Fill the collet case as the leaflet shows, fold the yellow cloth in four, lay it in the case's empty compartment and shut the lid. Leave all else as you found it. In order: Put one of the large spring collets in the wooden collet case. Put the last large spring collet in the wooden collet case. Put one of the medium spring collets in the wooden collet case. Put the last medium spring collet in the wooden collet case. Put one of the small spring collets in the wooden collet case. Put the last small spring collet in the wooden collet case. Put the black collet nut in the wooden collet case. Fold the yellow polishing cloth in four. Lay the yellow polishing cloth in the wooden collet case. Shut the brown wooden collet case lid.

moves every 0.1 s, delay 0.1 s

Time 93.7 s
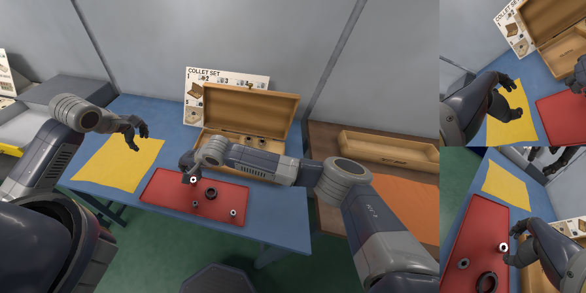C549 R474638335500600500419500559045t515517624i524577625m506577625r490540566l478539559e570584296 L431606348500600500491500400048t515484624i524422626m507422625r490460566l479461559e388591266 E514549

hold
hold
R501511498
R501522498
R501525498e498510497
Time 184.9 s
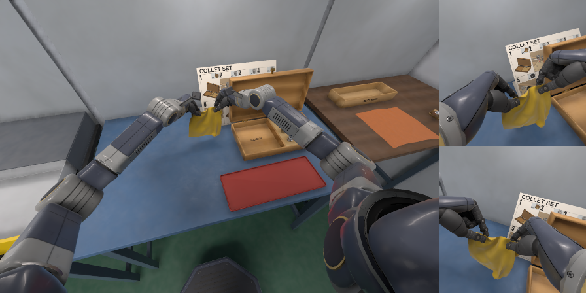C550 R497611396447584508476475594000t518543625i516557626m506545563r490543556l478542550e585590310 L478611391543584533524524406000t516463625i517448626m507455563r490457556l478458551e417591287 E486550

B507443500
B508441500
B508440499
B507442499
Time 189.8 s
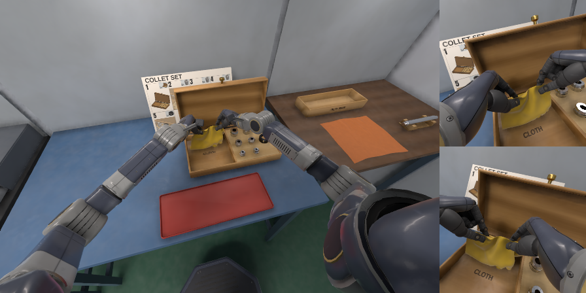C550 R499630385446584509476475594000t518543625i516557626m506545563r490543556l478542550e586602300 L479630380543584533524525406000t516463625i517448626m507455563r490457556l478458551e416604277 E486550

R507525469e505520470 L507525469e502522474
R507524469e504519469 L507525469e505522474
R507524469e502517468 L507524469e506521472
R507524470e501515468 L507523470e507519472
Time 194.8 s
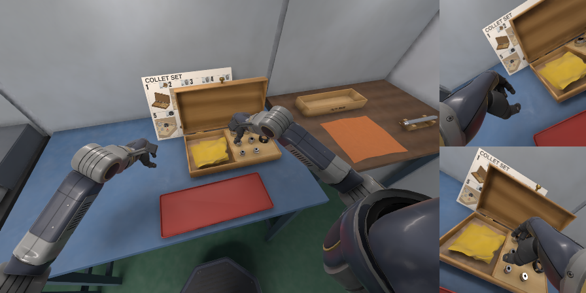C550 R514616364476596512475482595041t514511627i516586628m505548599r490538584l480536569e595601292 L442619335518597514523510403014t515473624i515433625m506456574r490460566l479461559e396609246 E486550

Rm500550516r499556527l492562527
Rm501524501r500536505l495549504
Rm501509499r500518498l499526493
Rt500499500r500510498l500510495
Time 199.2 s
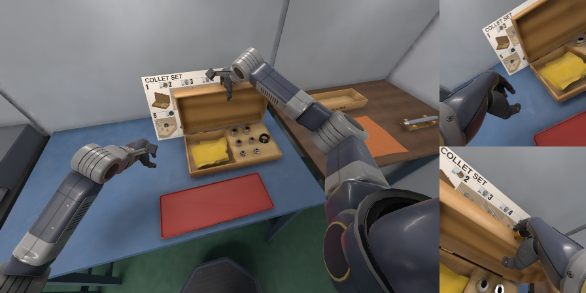C550 R508596403495597523476476594059t514510624i521585625m504585625r488585622l472586609e575574321 L442619335518597514523510403014t515473624i515433625m506456574r490460566l479461559e397609246 E486550

R513506447507500502500e531526473
R512512449507500502500e528529469
R511517450508499502500i500498500e524533464
R511524452508499502500e519537458
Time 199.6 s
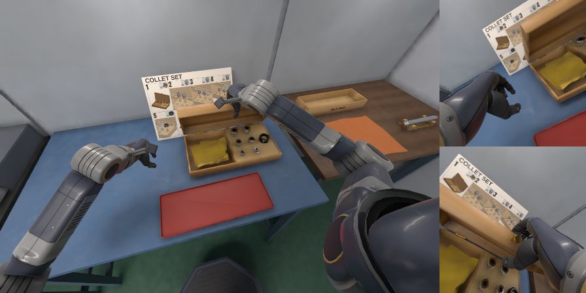C550 R514600381491593535478464590058t514510624i521583625m504584625r488584622l472586609e590586308 L442620335518597514523510403014t515473624i515433625m506456574r490460566l479461559e396609246 E486550

R511529455509500502500e514541450
R510536461510500502500i500500501e508544440
R508541467511500502500i500501500e502543430
R506543473511500503500m500501500e495536427
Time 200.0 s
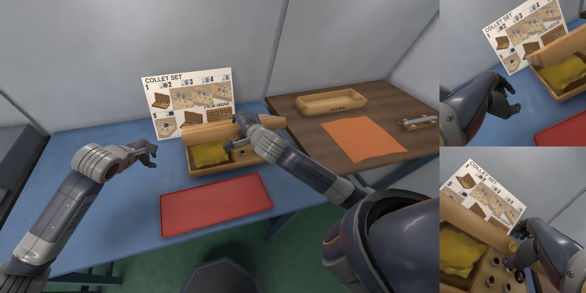C550 R518614364488586549479449584058t514510624i521583626m504583625r488584622l472586609e597605285 L442620335518597514523510403014t515473624i515433625m506456574r490460566l479461559e396609246 E486550

R505542478511500503500e494524434
R503537483510500502500t501501500e497511454
R502529488507499501500e500503473
R501523493505499501500t501502500e501500486
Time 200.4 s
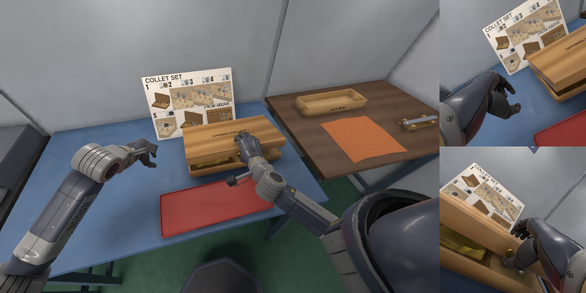C550 R520630356484576563482436574059t514509624i521583625m504584625r488584622l472586609e595616257 L442619336518597514523510403014t515473624i515433625m506456574r490460566l479461559e396609247 E486550

R501518496504500501500e502498494
R501513497503500500500t501503500e502498498
R501509497502500500500e502499500
R501506498e502498502
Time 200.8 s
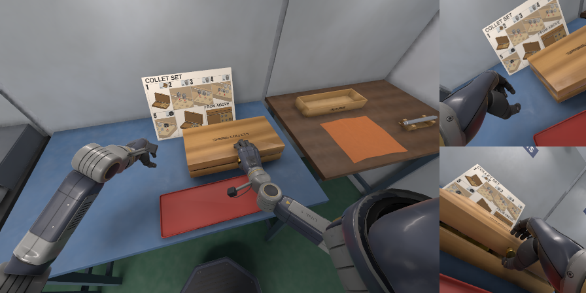C550 R520638354483572567482431570060t515509624i521583625m504584625r488584622l472586609e595616253 L442620336518597514523510403014t515473624i515433625m506456574r490460566l479461559e396609247 E486550

R501503499t501504500e503497504
R500502499501500500500e504497506
R500502499e504497506
R501502499e504497506
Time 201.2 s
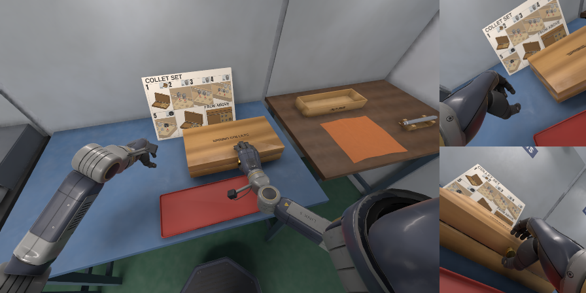C550 R520640354483572568482430569059t515510624i521583625m504584625r488584622l472586609e597615254 L442620336518597514523510403014t515473624i515433625m506456574r490460566l479461559e396609247 E486550

R500502499e504497507
R500501499501500501500e504497507
R500501499e504496507
R500502498e503496507
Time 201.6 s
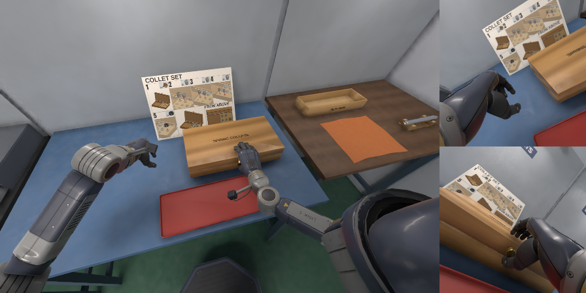C550 R520640354483571568483429569058t516511624i521583625m504584625r488584622l472586609e599613256 L442619336518597514523510403014t515473624i515433625m506456574r490460566l479461559e396609247 E486550

R500502499t500502501e503496507
R500502499e503496508
R500502499t499499500e503496508
R501502499t499498499e502498506
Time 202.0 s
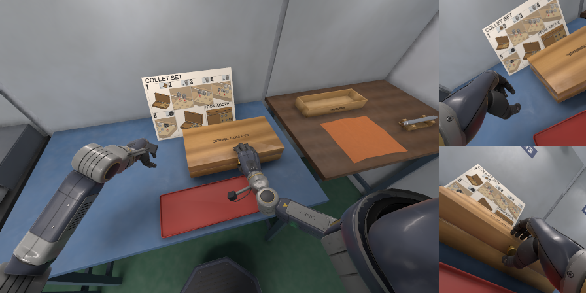C550 R520642354482571568483429569056t516513625i521583625m504584625r488584622l472586609e600612260 L442620336518597514523510403014t515473624i515433625m506456574r490460566l479461559e396609247 E486550

Rm500499500
R500502499
hold
hold
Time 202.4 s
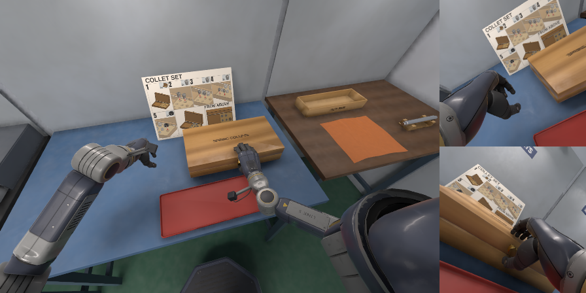C550 R520642354482570569483429568059t515511624i521584625m504585625r488584622l472586609e601611261 L442619336518597514523510403014t515473624i515433625m506456574r490460566l479461559e396609247 E486550

R502500491t500497500i500501500m500500501r500503500l501502500e506493503
R505496483t500489500i500511500m500510500r500511500l501507499e513485506
R506484481495500498500t500484501i500517500m500517500r500516500l500511497e516481506
R505471483490500497500i500513499m500514499r500512500l500509497e516480507
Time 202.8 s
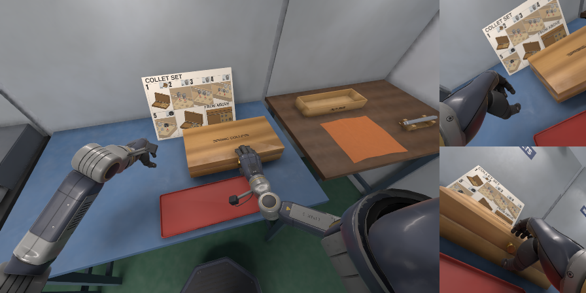C550 R522640349483572568482430569073t515503624i521592626m504591626r488591622l473591608e604607262 L442620336518597514523510403014t515473624i515433625m506456574r490460566l479461559e396609247 E486550

R504462486486500497500i500504500m500505500l500506497e514476516
R502460490485500496500i500499500e511476526
R500461492485500496500e506479529
R500464492486500497500m500499500
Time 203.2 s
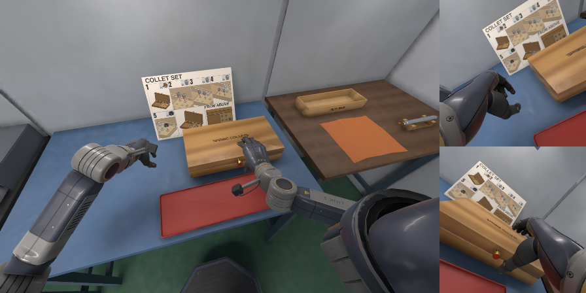C550 R523624344487585552479447582091t515494625i521600625m504600626r488600622l472599605e610597269 L442619336518597514523510403014t515473624i515433625m506456574r490460566l479461559e396609247 E486550

R500471492489500497500l500499501
R500480494492500498500
R500489496495500499500l499500500
Rl500501500
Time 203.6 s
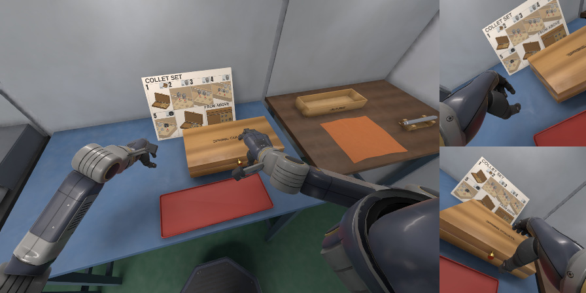C550 R524614341490592538477461589090t515494625i521599625m504599626r488600622l472599605e611589280 L442620335518597514523510403014t515473624i515433625m506456574r490460566l479461559e396609246 E486550

hold
hold
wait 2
R500500500
R499500500
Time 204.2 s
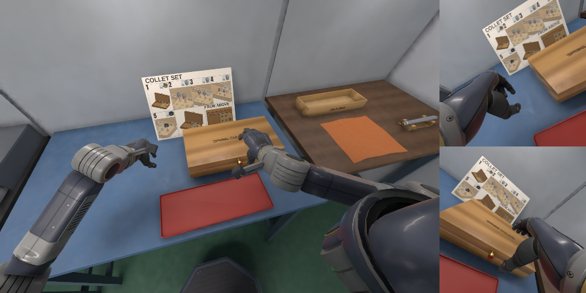C550 R524613341491592537477461589090t515494625i521599625m504599626r488600622l472600605e611589281 L442620335518597514523510403014t515473624i515433625m506456574r490460566l479461559e396609246 E486550

hold
hold
hold
hold
